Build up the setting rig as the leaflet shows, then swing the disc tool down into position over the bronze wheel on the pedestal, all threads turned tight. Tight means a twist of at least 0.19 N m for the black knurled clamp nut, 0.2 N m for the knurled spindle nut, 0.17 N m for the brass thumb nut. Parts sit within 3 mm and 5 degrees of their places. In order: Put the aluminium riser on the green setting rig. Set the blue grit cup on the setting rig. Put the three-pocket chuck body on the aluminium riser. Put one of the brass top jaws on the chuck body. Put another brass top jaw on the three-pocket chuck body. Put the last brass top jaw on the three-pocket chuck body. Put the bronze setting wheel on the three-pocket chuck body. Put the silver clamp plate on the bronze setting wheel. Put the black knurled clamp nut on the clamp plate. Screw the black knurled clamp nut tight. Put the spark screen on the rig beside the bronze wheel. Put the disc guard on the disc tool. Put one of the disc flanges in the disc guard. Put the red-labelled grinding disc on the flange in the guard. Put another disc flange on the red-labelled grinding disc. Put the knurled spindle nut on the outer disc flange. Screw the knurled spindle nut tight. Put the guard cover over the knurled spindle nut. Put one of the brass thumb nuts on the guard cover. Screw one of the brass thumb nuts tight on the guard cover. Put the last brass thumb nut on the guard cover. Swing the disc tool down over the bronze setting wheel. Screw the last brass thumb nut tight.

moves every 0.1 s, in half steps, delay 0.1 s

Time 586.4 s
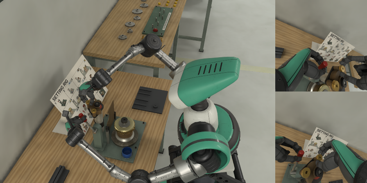C541 R438747514500600502415499552023t516528624i524566625m507566625r489542556l478542551e513699563 L432759495540529587583449479016t515469624i523438625m506438625r490457556l478458551e502772416

R501500502499382498500e529546587
R501502502499382498500
R501502502497382499500m500500499
R499502503497384499500t499499500
R498500504497384499500e478550506
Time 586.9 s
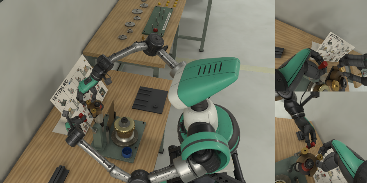C541 R438747514500600502416501445024t516528624i524566625m507566625r489542556l478542551e518714584 L432759495540529587583449479016t515469624i523438625m506438625r490457556l478458551e502773416

R498500501497382499500
R497500499497382499500
R497502499499382498500t499502501i500497500m500499501r501498510l501497509
R497502499499382498500t499504501i500495500m500496501e432514401 Lt502477492i499510497
R499502498500388496500t500504500i500495500
